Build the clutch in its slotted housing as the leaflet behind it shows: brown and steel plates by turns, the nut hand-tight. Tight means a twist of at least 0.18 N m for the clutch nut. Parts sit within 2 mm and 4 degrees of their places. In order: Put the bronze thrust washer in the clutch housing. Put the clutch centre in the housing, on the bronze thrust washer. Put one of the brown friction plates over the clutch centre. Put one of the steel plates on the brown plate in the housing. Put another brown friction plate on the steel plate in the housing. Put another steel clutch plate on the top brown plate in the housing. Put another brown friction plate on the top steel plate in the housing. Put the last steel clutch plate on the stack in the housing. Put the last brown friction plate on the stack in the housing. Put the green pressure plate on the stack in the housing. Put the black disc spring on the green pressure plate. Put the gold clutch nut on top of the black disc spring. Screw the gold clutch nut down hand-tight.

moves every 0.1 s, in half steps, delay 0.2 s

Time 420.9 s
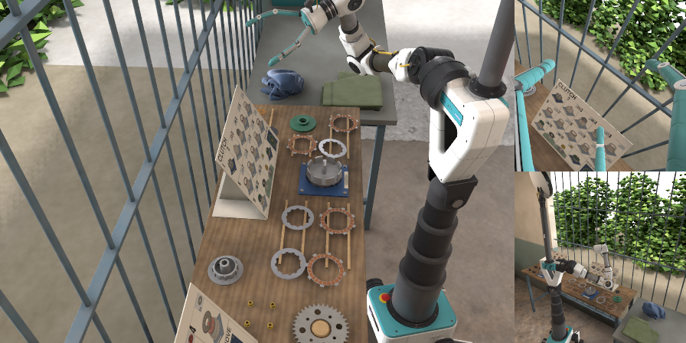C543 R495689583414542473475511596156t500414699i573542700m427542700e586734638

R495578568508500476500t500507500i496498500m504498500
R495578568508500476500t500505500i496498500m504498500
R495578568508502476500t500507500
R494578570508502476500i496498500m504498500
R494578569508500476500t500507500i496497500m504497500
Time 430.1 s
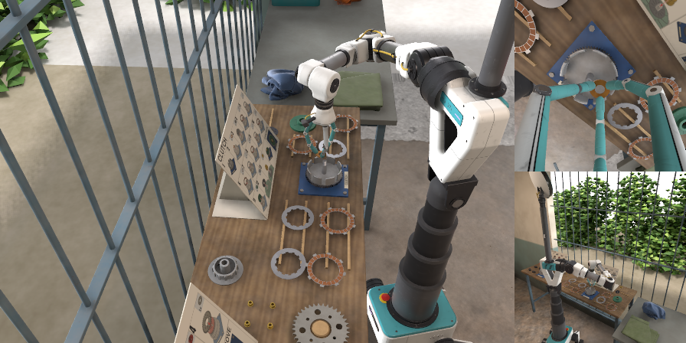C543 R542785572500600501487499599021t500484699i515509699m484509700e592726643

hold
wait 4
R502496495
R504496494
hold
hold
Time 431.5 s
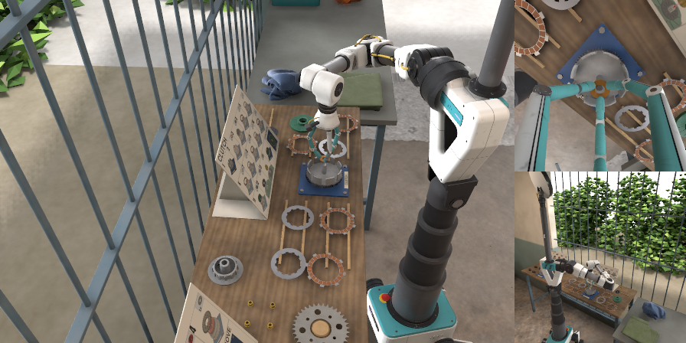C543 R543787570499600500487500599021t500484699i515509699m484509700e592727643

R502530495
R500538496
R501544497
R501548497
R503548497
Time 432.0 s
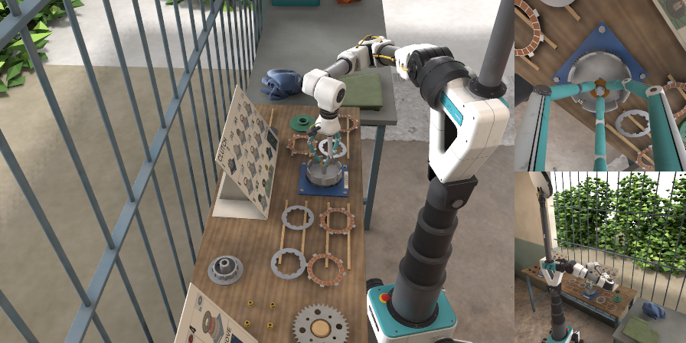C543 R543793569498600500487500599021t500484699i515509699m484509700e594729643

R503544497
R503534497
R501524497
R501514497
hold
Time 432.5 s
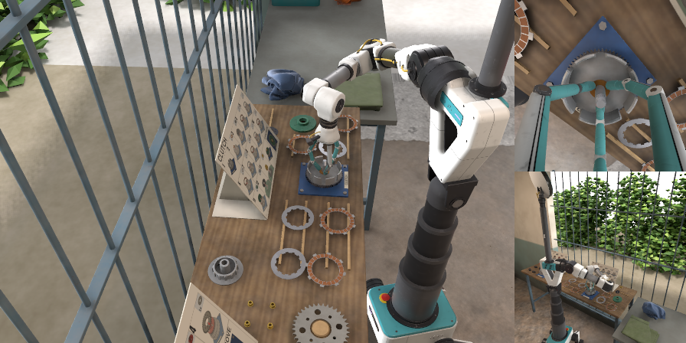C543 R544802569498600500487500599021t500484699i515509699m484509700e596731642

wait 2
Rt500515495i481489492m520489492
Rt500507497i490494496m511494496
Rt500497500i501500499m500500499
Rt500494500i505502500m496502500
Rt500493501i505503500m496503500
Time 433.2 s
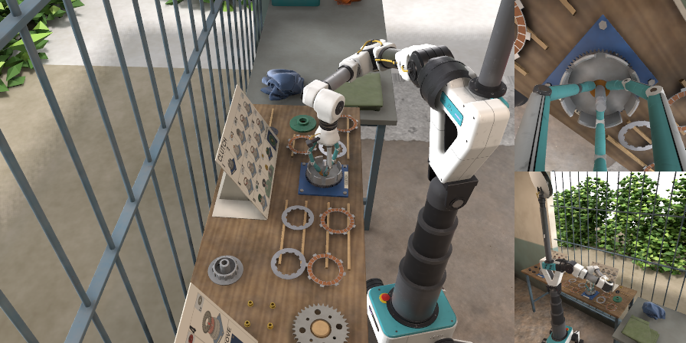C543 R544803569498600500487499599021t500484699i515509699m484509699e596732642

Rm495503501
Rt500499500m498501500
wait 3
R501486497
R501472497e500486506
R500446496e495478508
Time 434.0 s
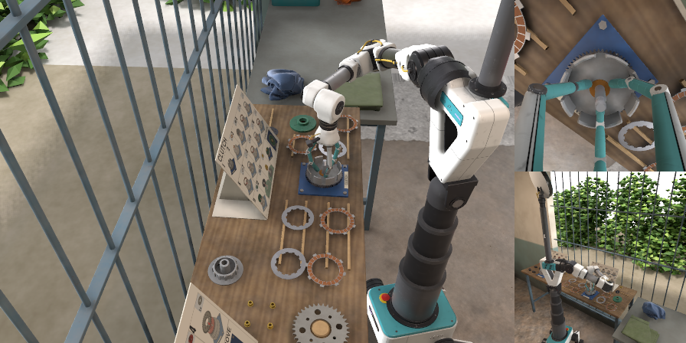C543 R543803569497600500487499599033t500478699i520511699m480511699e596732642

R500426494e488476507
R493412486m501500500e472486500
R485412476m500500501e457492495
R471434462e437502481
R458460450t500499500m499500500e422510469
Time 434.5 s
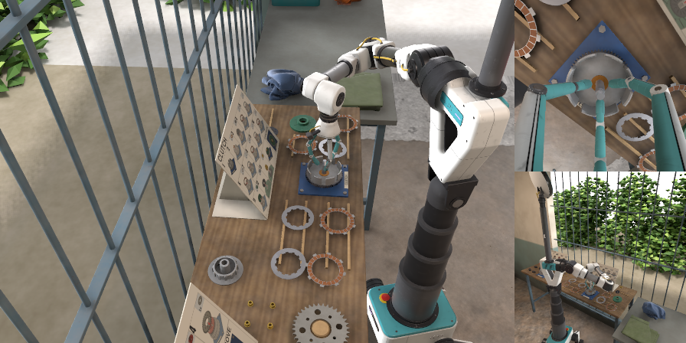C543 R543791569497600500487499599032t500478699i520511699m480511699e591730641

R439484429e403522451
R424498411i501500500e386524436
R412504396e376518425
R406508390499500498500t500499500i501501500m499501500e376502420
R403508389e380486419
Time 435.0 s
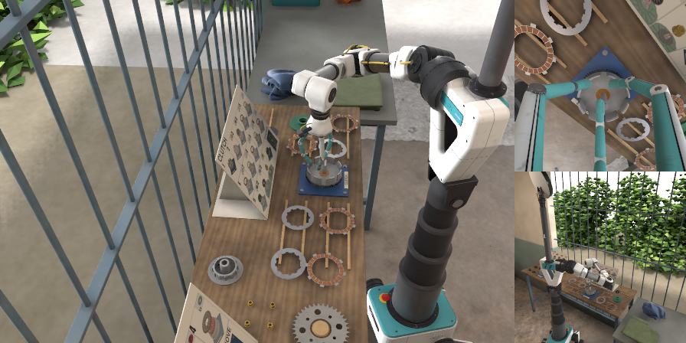C543 R532785557498600500487500599034t500477699i520511699m480511699e570735630

R403508389i501501500e388476416
R404510391e398480410
R403510389e406478407
R403510389e416486399
R403508389t500499500i501500500m499501500
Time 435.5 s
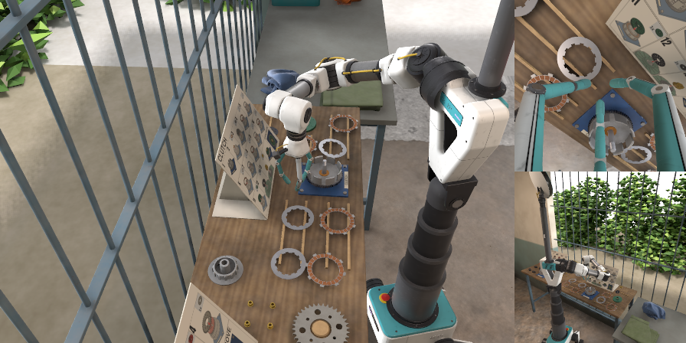C543 R512787535499600500487500599036t500476699i521512699m479512699e547732611

R403508389
R403508389t500499500
R403508389t500499500
R405510388500498500500t500499500i501501500m499500500
R405510388
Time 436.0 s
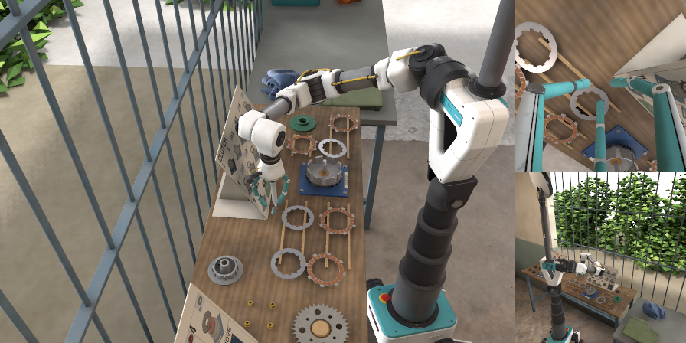C543 R492790513500600500487500599038t500475699i522513699m478513700e532731587

R405510388t500499500
R403508389
R404508391
R411508399
R422506410m499501500
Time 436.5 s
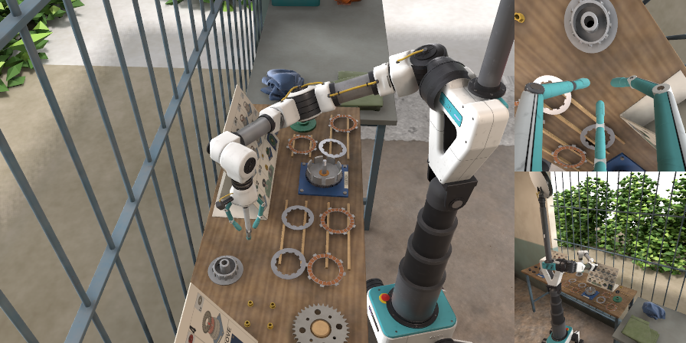C543 R472792490501600500486500599041t500473699i523513699m477513700e524725558

R440504431
R461502453
R480500475
R492500490
hold
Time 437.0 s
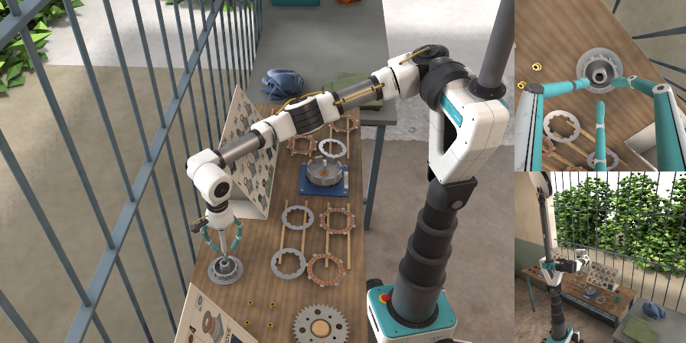C543 R458794475501600500486500599041t500473699i523513699m476514700e524717535

hold
hold
hold
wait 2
R504496500
R506496500
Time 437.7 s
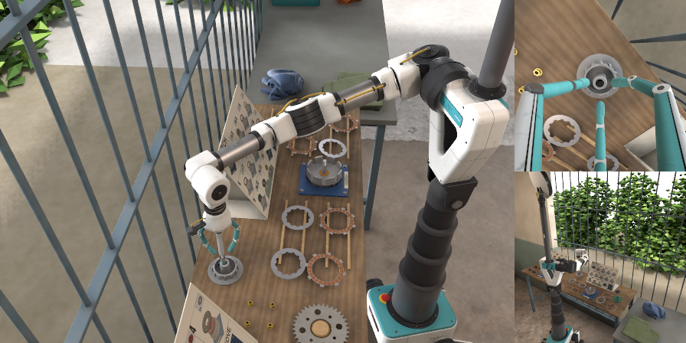C543 R457794474500600500486500599041t500473699i523513699m476514700e524717535

hold
hold
hold
R504506499
R504516499
R504536499
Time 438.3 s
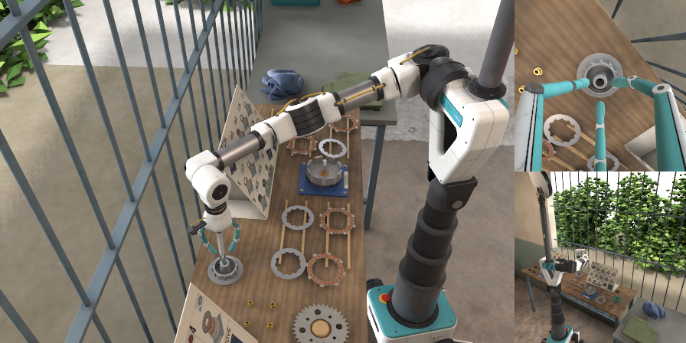C543 R458794474500600500486500599041t500473699i523513699m476514700e524717536

R502548499
R501548497
R504540499
R503528497
R504520499
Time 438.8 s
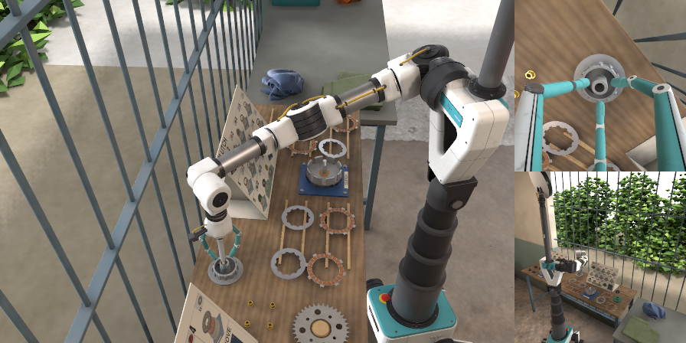C543 R457803474500600500486500599041t500473699i523513699m476514700e525719533

hold
hold
hold
R504498500
hold
hold
